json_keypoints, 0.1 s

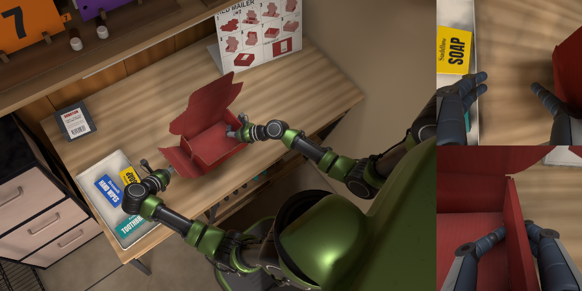R 570 -95 845, 73 -5 -68, 0 -100 6, 5, tips 0 -12 143, 12 11 146, -12 8 145. L 541 269 894, 41 -27 -87, -10 -96 25, 74, tips 0 46 145, 12 -45 147, -12 -45 147. Base. Camera 122 432 2094, 30 -31 -90, -59 -80 8
{"right": {"points": [482.0, -89.7, 927.1, 569.7, -83.1, 844.6, 569.6, -107.7, 846.2], "thumb": [0.0, -12.1, 143.0], "index": [11.5, 10.9, 145.9], "middle": [-11.5, 8.4, 145.0]}, "left": {"points": [491.9, 301.5, 999.2, 536.1, 224.2, 906.1, 545.1, 314.2, 882.6], "thumb": [0.0, 45.7, 145.4], "index": [11.5, -44.6, 146.8], "middle": [-11.5, -45.2, 147.0]}, "base": [0.0, 0.0, 0.000]}

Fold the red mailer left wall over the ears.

{"right": {"points": [481.3, -81.7, 922.7, 569.1, -83.8, 840.3, 569.0, -104.1, 843.3], "thumb": [0.0, -6.5, 140.8], "index": [11.5, 2.5, 142.5], "middle": [-11.5, 0.7, 142.1]}, "left": {"points": [496.7, 259.7, 1021.9, 535.6, 182.5, 926.2, 543.4, 273.2, 902.5], "thumb": [0.0, 46.2, 145.4], "index": [11.5, -44.9, 146.8], "middle": [-11.5, -45.5, 147.0]}}
